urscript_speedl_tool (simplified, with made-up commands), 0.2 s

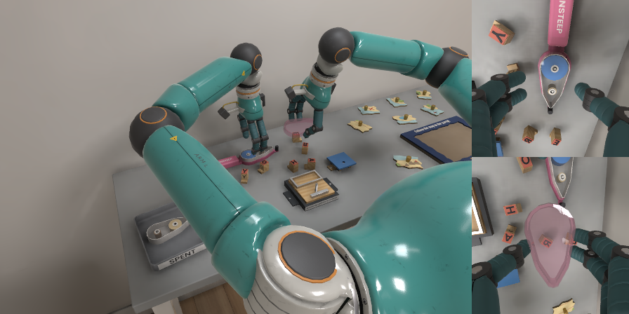R 148 462 717, -20 95 22, -34 -28 90, 43, tips 0 -30 145, 12 32 146, -12 29 147. L 14 505 715, 3 100 4, -40 -3 92, 58, tips 0 38 145, 12 -37 147, -12 -37 147. Base. Camera 573, -4 62 79, 100 6 0

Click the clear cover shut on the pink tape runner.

right: speedl(in_tool([0.118, 0.054, 0.024, 0.20, -0.02, 0.02]), a=5)
right: rq_move(197)
right: set_thumb([0.000, 0.000, 0.000])
right: set_index([0.000, 0.000, 0.000])
right: set_middle([0.000, 0.000, 0.000])
left: speedl(in_tool([0.128, -0.076, -0.071, -0.36, -0.01, -0.03]), a=5)
left: rq_move(135)
left: set_thumb([0.000, 0.000, 0.000])
left: set_index([0.000, 0.000, 0.000])
left: set_middle([0.000, 0.000, 0.000])
set_base([0.000, 0.000, 0.00])
